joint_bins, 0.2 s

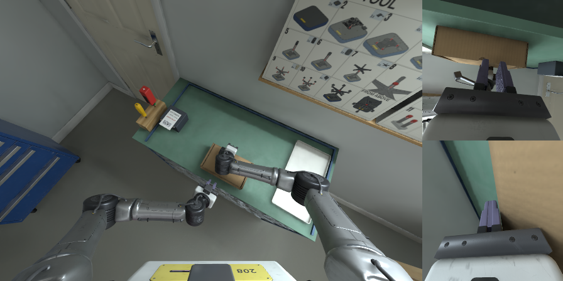R joints 35 22 -84 90 -7 -89 18, 470 -115 73, 64 -35 -69, -60 33 -73, 0. L joints 24 28 -95 116 -21 -69 73, 279 0 98, 62 -34 -71, 49 87 1, 18. Torso joints 528. Base. Head 0 69. Camera 216 0 851, 36 0 -93, 0 -100 0

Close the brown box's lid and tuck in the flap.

129 133 134 140 144 126 121 0 146 144 117 132 124 130 105 60 128 128 128 128 128 128
